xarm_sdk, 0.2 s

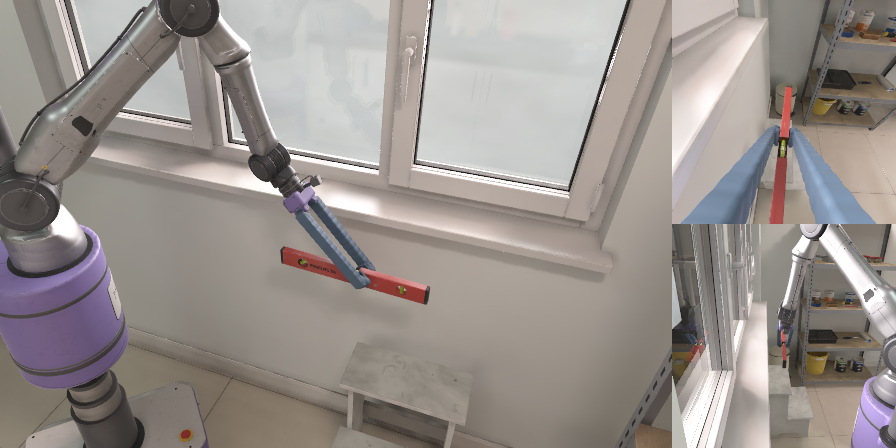R 789 -254 902, 46 -50 -74, -75 -66 -1, 21. Camera 248 -1220 1853, 35 74 -58, 91 -42 1
arm.set_servo_cartesian([789.0, -254.2, 902.0, -179.3, -42.6, -48.8])
arm.set_gripper_position(92)

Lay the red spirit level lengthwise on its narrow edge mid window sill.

arm.set_servo_cartesian([769.9, -224.1, 945.3, -180.1, -42.1, -48.0])
arm.set_gripper_position(0)
